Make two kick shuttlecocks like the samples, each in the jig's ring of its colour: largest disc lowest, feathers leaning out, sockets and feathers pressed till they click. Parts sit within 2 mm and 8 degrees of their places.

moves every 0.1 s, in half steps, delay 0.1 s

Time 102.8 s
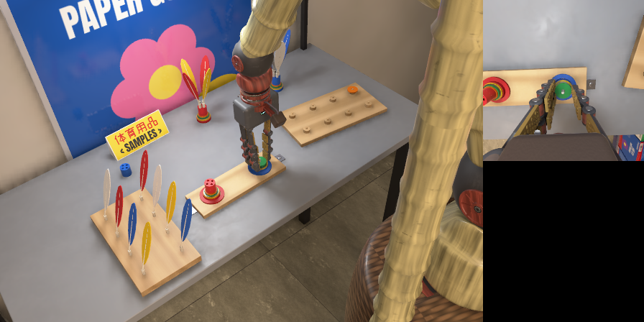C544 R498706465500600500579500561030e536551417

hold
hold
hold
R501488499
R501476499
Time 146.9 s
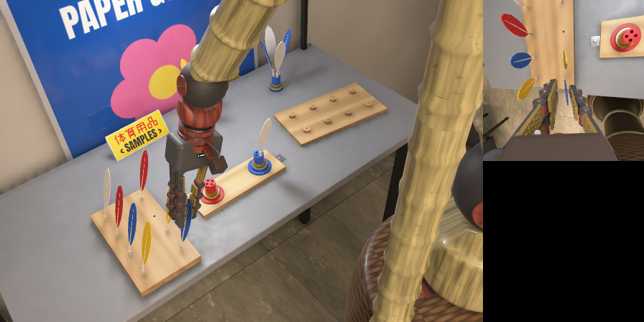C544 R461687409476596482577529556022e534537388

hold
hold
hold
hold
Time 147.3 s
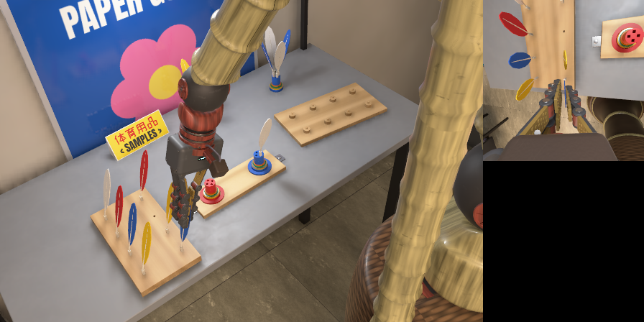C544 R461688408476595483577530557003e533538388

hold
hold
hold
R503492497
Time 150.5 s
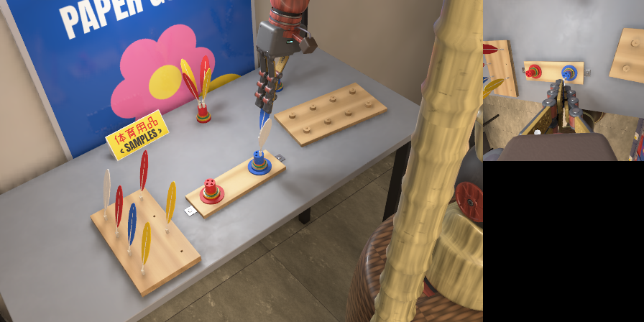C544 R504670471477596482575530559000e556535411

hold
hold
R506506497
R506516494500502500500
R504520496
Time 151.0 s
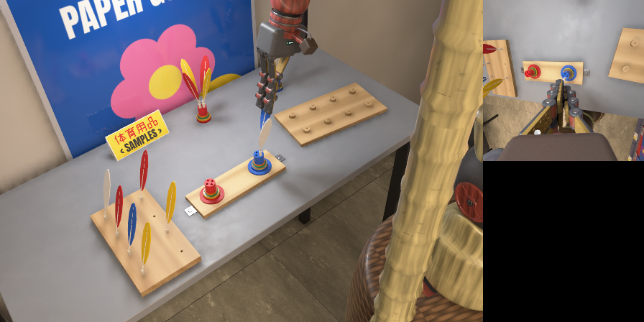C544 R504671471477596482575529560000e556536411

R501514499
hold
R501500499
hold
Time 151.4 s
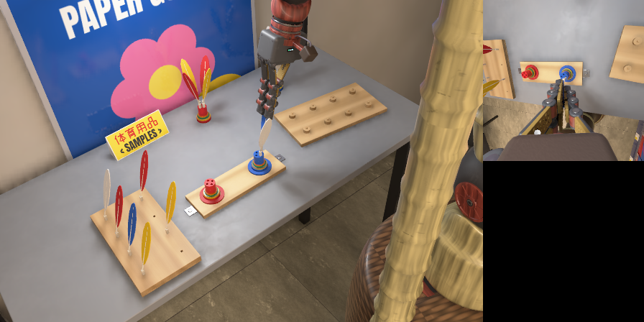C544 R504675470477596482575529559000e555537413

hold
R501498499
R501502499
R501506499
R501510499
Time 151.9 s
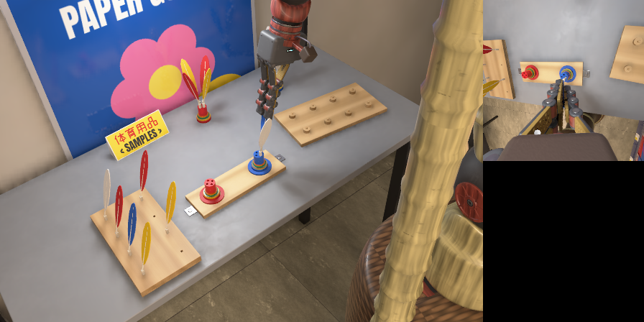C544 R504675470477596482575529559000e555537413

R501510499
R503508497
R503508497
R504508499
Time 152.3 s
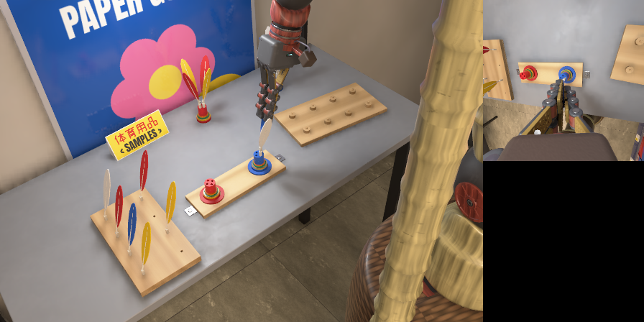C544 R504678470477596482575529559000e554538414

R503510500
R503510500
R501514499
R501518496
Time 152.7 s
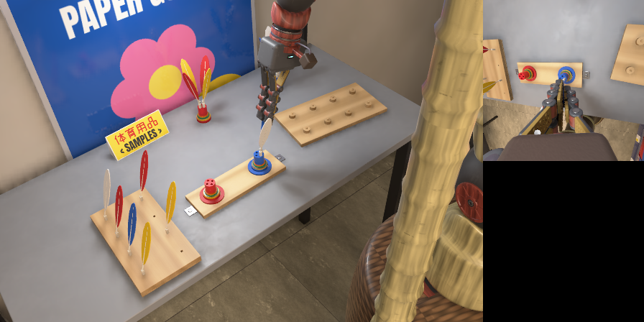C544 R504679470477595482575530559000e554539415

R501498499500500500500
hold
hold
R501498496
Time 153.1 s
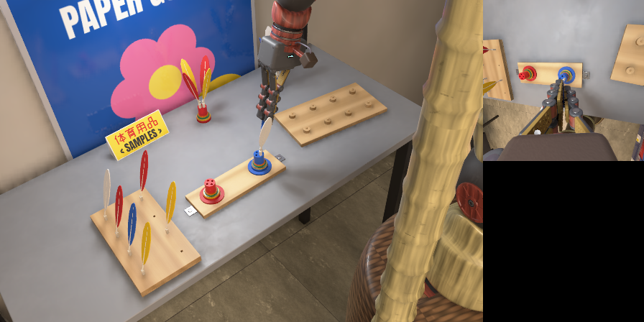C544 R504679471476595481575530559000e554540416

hold
hold
hold
R503498497501500499510
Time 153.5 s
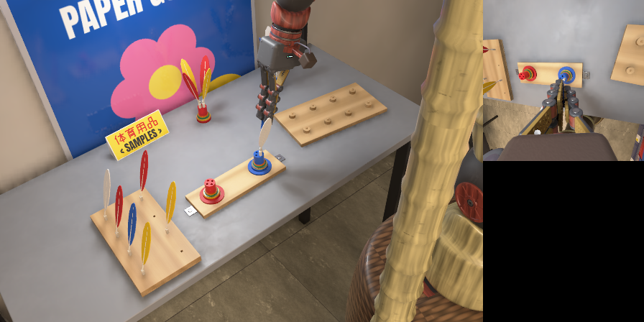C544 R504679471477595481575530559000e554539415

R501498496501500499509
hold
hold
hold
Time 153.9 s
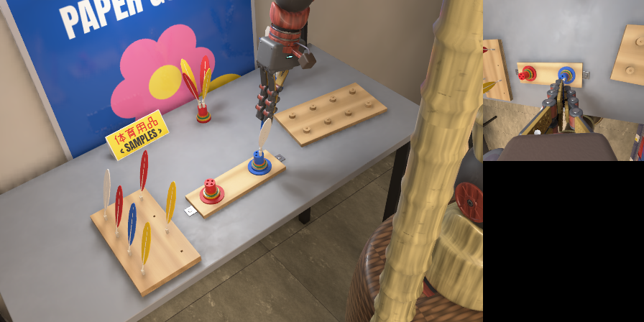C544 R503679470477596482575529559000e554539415

hold
R504496499
hold
hold
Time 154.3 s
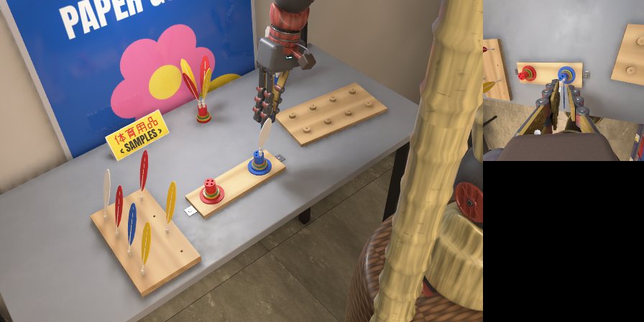C544 R503679470477596482575529559015e554539415

hold
R504488501500500500507
R508476503
R513454507
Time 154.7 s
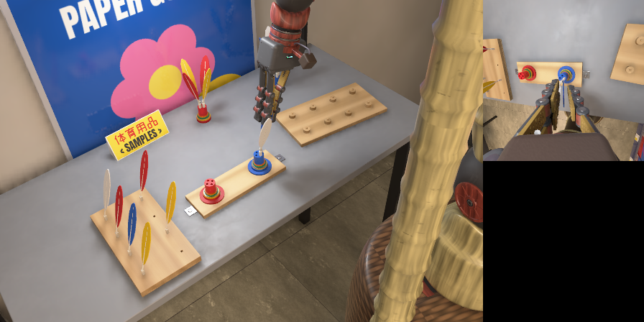C544 R504678470477596482575529559015e554539414

R517438509
R515426510
R510426504
R489440486500502500500
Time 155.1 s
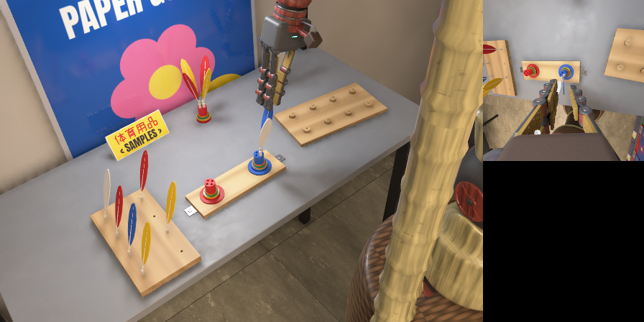C544 R506666472477596482575529559022e557534410

R467462466
R439488437
R421504418
R411514405499500501500
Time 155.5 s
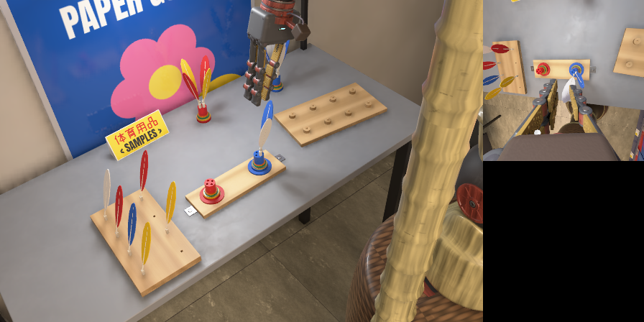C544 R498660464477596483576529559022e557531404

R411516405
R411518405
R411516405500502503500
R409516404
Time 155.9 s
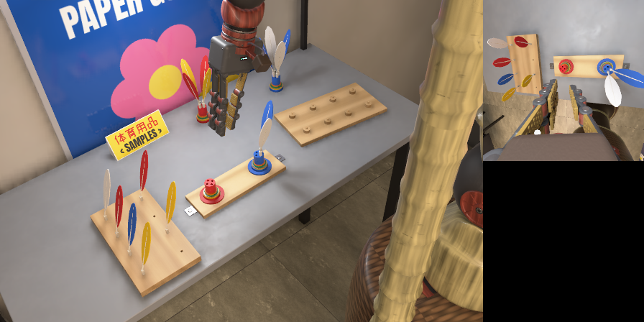C544 R479664446478596483576528558022e550530397

R409514404
R406514407
R405514411
R404512415
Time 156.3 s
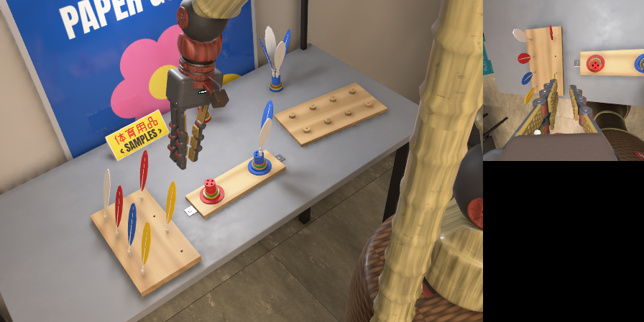C544 R460668427477596483576528558022e541531391

R406512421
R416510434
R434514450
R459514470
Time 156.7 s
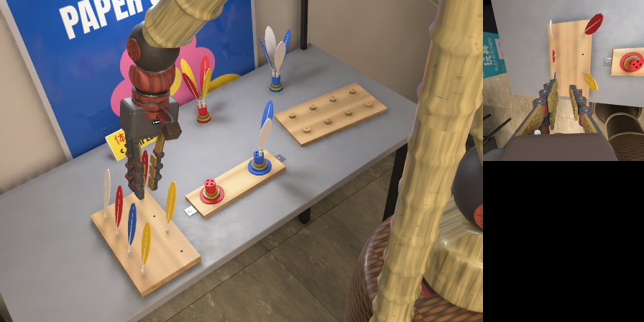C544 R442671412477596483576528558022e531535387

R482512484
R494504494499502501500
hold
hold
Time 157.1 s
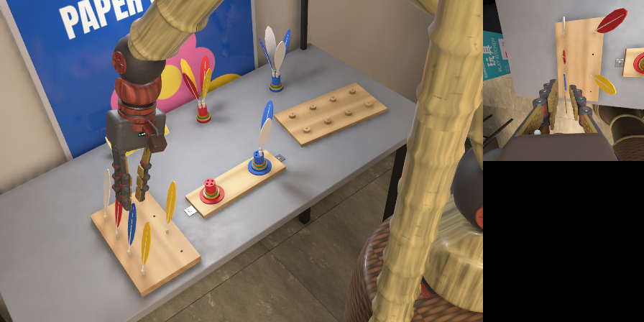C544 R438673409477596483577529557022e526537386

hold
R503504497
R499514496
R496530493
R490542490
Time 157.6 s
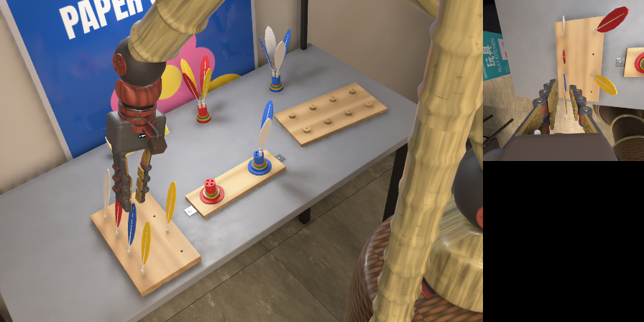C544 R438675409477596483577529557022e525538387

R489550489500500503500
R489548489500500503478
R493538490
R496522493
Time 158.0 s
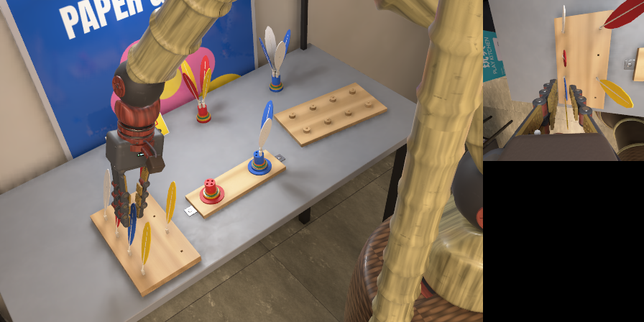C544 R435685407476596482577529557022e520544388

R500508497
hold
hold
hold
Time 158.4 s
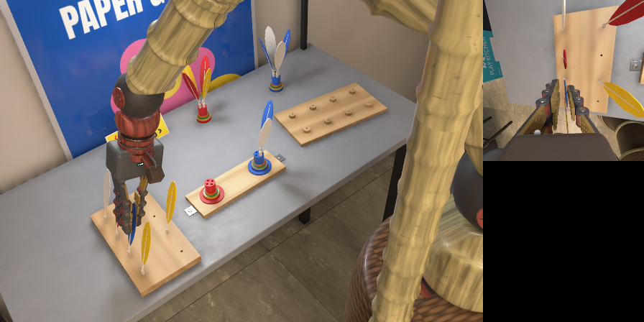C544 R434688407476595483577530557011e518546389

R501496499
hold
hold
hold
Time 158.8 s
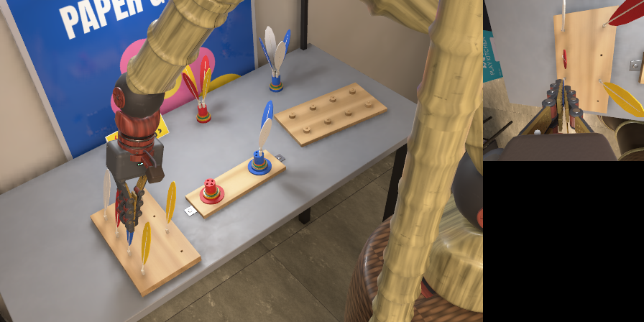C544 R434688407476595483577530557000e518546389

hold
R501492499
R501486499
R503476500
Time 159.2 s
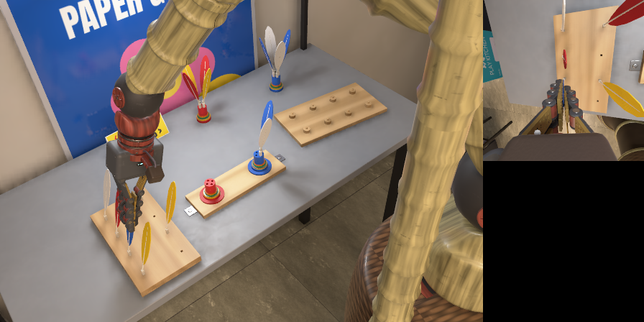C544 R434688407476596483577529557000e518546388

R504470499
R504466499
R504468499
R504474499
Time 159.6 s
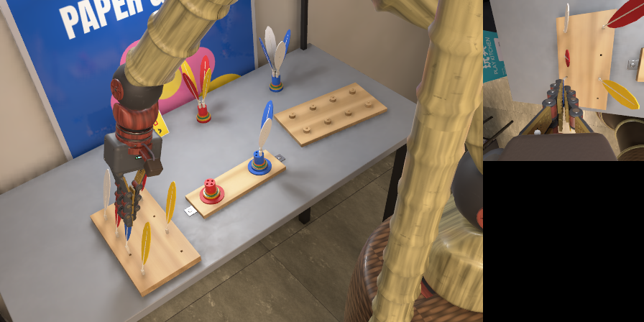C544 R434683407476595483577530557000e520543387

R501482499
R501490499
hold
hold
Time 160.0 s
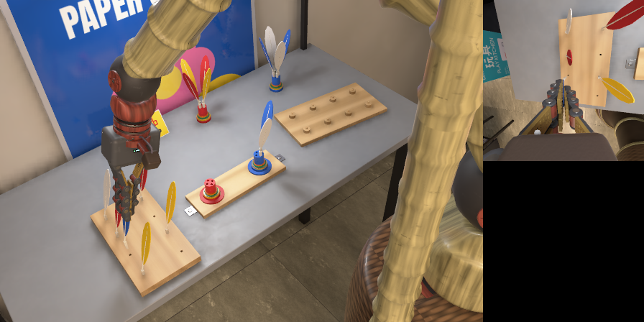C544 R434680407476595483577530557000e522541387

R507494507500492500500
R512490519500482500500
R519484537500466500500
R526478553500450500500
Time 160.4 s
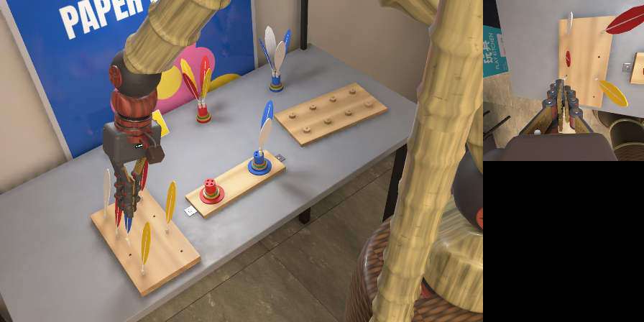C544 R435679409478595481572530563000e522542388

R533474568500436500500
R539474577501426499500
R539472580501422499500
R539470580501420499500
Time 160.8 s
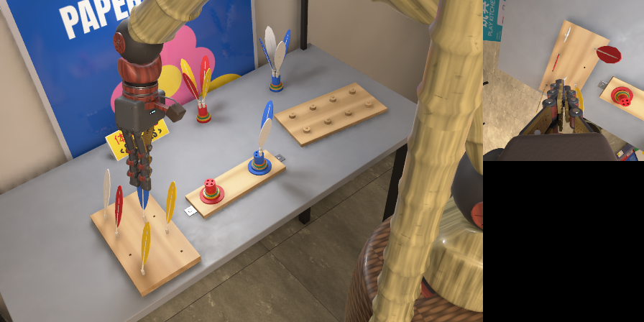C544 R442675423488595473537530588000e522544396

R539472577501420499500
R541476568501420499500
R543480556501422499500
R542482543503422500500
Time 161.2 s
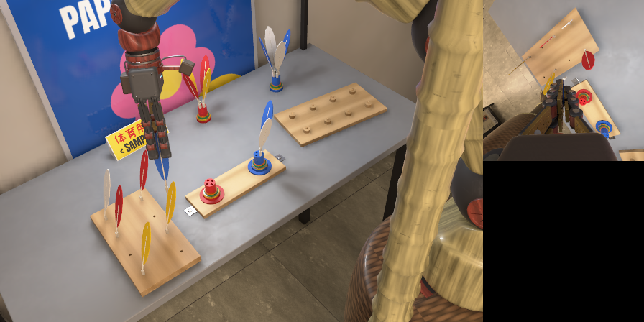C544 R449670438504595470486530594000e520548404

R543486533503420500500
R542490526501420499500
R542490523501420499500
R542492523501420499500
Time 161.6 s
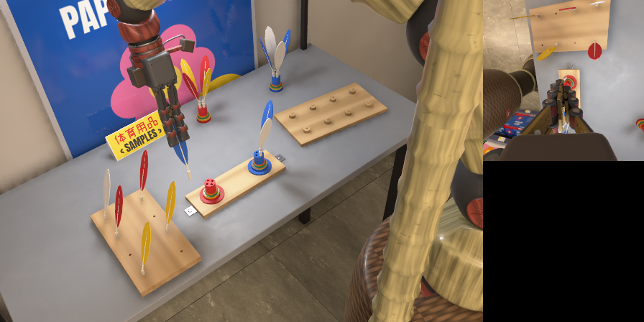C544 R457668445519596477439530573000e519549406

R544490522500420500500
R545490523500420500500
R548490523501420501500
R553494523503420500500
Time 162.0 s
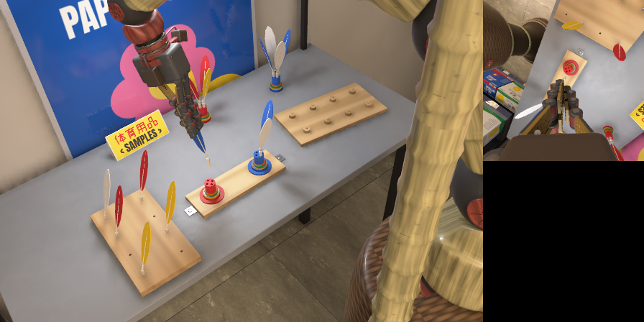C544 R465667450527596490409529530000e520547404

R562494523501420499500
R570496524501422499500
R577500525500424500500
R579502524501426501500
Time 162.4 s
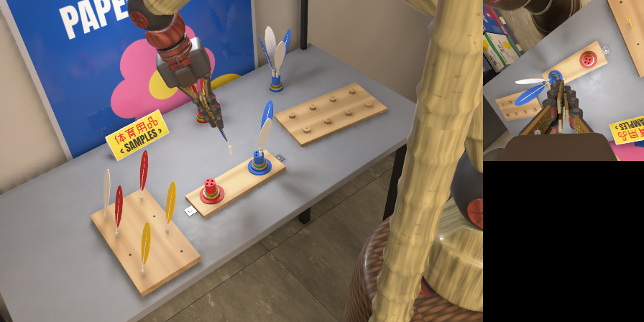C544 R478667455528596506407529479000e527541400

R568508521500438500500
R552512513501452499500
R531514509501470499500
R514512503501484499500
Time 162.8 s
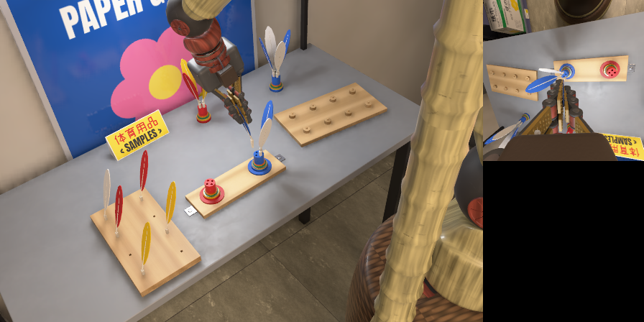C544 R490669459524596517422529444000e536536396

R506504500
hold
hold
hold
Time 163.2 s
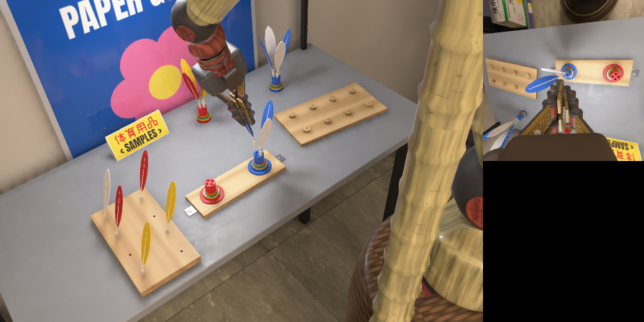C544 R491671459523596518425529441000e537536396

hold
R503508497
R501520496
R503522497
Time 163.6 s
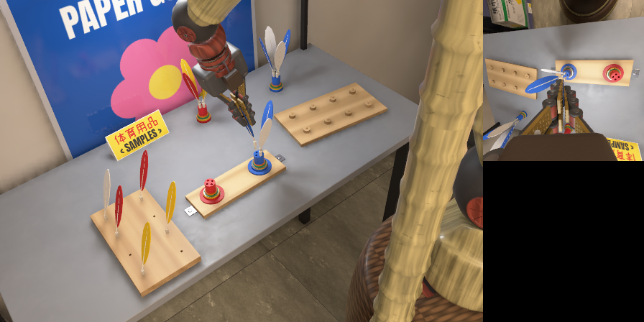C544 R491672459523596518425529441000e537536396

R504514499501498501500
hold
hold
R501496499
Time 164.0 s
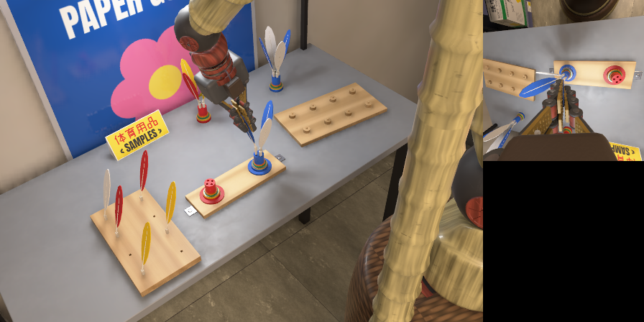C544 R491675459523596519425529441000e536537397

hold
hold
hold
R504496499
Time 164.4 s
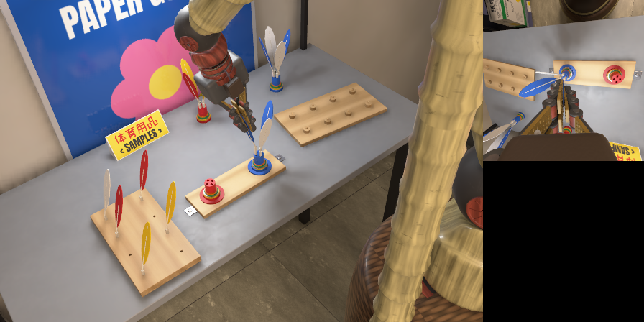C544 R491675459523596519425529441000e535537397

R504500499
R504504499
R504508499
R504508499
R504508499
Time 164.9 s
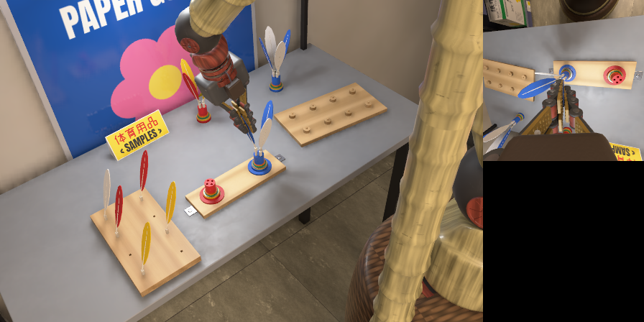C544 R491676459523596519425529441000e535538397

R503508497
R501510499
R501510499
R503510500
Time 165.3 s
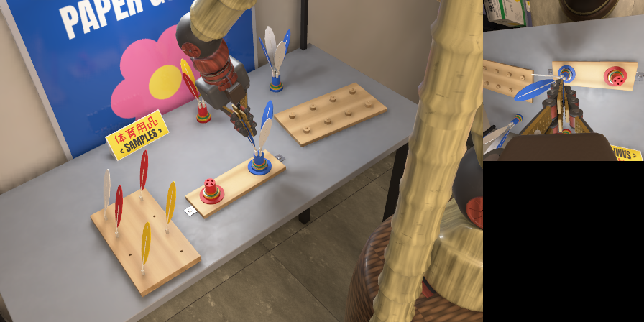C544 R491679459523596519425529441000e534539398

R504514499499500501500
R504518499
R503498500500500500500
hold
